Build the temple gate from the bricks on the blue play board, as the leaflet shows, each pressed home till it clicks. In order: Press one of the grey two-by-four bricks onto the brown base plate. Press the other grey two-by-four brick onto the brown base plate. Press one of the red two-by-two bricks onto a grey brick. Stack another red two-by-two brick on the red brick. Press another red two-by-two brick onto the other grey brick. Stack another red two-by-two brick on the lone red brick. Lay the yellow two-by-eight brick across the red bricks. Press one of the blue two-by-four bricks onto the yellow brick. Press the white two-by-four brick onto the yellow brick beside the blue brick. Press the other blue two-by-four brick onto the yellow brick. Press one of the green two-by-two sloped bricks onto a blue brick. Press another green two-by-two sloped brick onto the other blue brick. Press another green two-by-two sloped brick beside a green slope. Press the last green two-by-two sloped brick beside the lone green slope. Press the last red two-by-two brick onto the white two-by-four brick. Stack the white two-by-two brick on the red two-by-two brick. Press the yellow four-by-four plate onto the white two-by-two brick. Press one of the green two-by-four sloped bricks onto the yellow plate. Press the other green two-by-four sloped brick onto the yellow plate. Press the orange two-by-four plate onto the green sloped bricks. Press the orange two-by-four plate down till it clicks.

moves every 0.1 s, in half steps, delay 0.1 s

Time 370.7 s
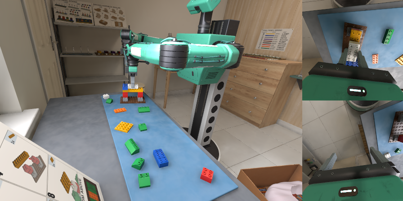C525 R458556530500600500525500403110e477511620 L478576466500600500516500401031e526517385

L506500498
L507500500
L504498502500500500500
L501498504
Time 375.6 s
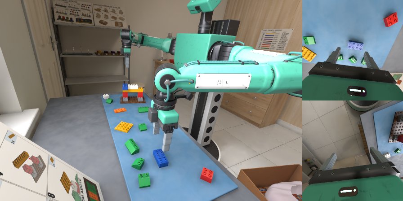C525 R458556530500600500525500403110e477511620 L516582343500600500532500405077e610519343

L503516498
hold
hold
hold
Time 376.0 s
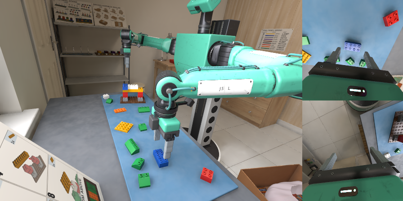C525 R458556530500600500525500403110e477511620 L517586341500600500533500405077e611521343

hold
hold
L499498503
hold
hold
L501498502
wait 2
L501510502
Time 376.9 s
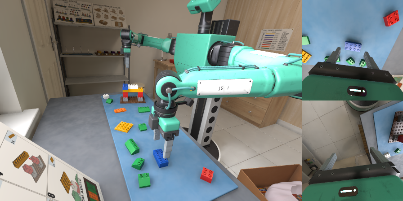C525 R458556530500600500525500403110e477511620 L517585342500600500533500405077e610521343

L503524501
L503536501
L501542502
L501538502
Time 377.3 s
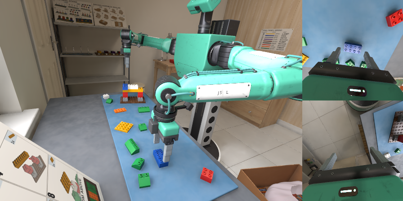C525 R458556530500600500525500403110e477511620 L517591342500600500533500406077e610522343

L501528502
L503514501
L503504501498500501474
hold
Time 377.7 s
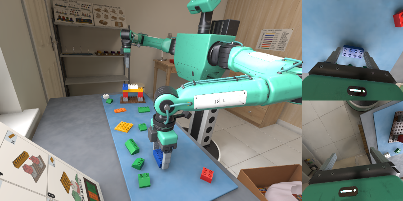C525 R458556530500600500525500403110e477511620 L517597342500600500533500405077e609524343

hold
hold
L501494502
L501478502
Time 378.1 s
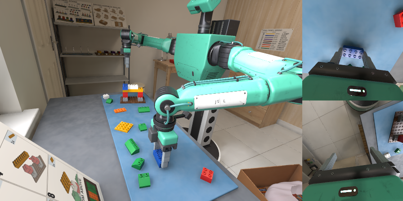C525 R458556530500600500525500403110e477511620 L517597342500600500533500405063e610524343

L499460503
L498450511
L496448522e494482499
L492460546502502499500
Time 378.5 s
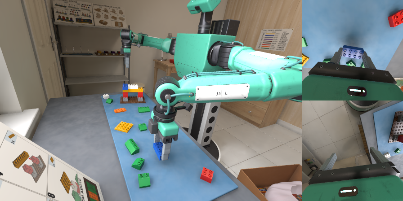C525 R458556530500600500525500403110e477511620 L517589343499600500533500405063e610522343

L486474572
L480480597500504500500
L475478615500506500500
L475478622e442494503
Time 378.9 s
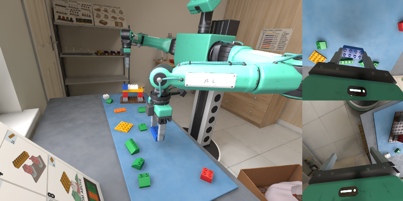C525 R458556530500600500525500403110e477511620 L513583361500600500530500405063e606521343

L475478622500504500500e436490504
L474478623500506500500e428492507
L475478622e418494511
L474476623503504501500e413494517
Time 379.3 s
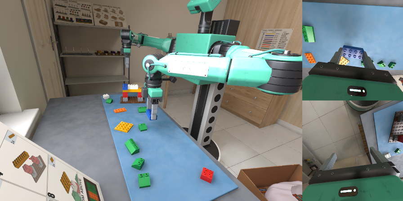C525 R458556530500600500525500403110e477511620 L507579388500600499527499404063e592519344

L475478622503506501500e408494525
L475478622500506500500e400490533
L475478622500504500500
L475478622501504502500
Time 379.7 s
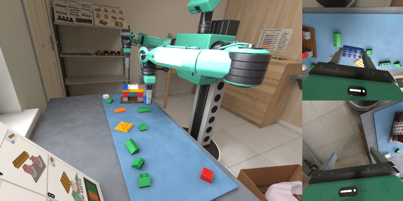C525 R458556530500600500525500403110e477511620 L501574416500600499523500403063e572517350

L474478620501506502500
L474478620e399484565
L475478622501504502500
L477478616501506502500
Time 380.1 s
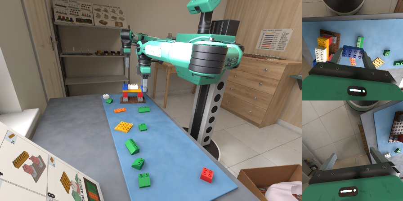C525 R458556530500600500525500403110e477511620 L496569443499600500520500402063e549514362

L478480608
L483486586501502502500
L489494560501502502500
L495508532
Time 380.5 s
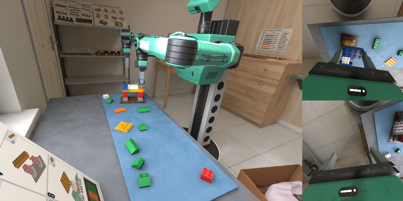C525 R458556530500600500525500403110e477511620 L491566465499600500517500402063e531512378

L499518513502502499500
L502514503
hold
hold
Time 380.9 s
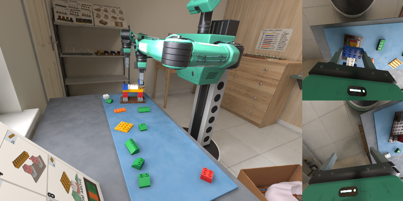C525 R458556530500600500525500403110e477511619 L491569468500600501517501401063e528514382

hold
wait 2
L504500495
hold
hold
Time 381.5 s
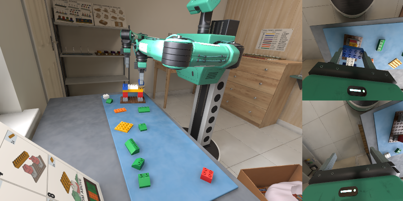C525 R458556530500600500525500403110e477511620 L491569468499600501516501401063e529514382

hold
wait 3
L502508499
L500518500e498504501
L500520500
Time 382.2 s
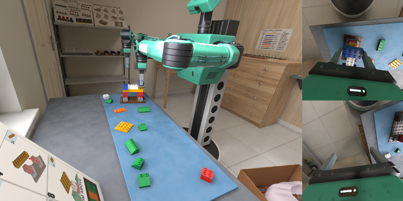C525 R458556530500600500525500403110e477511620 L491570468499600501516501401063e529515382

L502520499
L501518497
L499512498
L502508499
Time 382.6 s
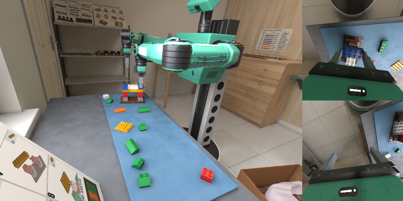C525 R458556530500600500525500403110e477510620 L490575468499600501516501401063e529516382

L503506501
hold
L502500499
hold
L499498498
L501498497
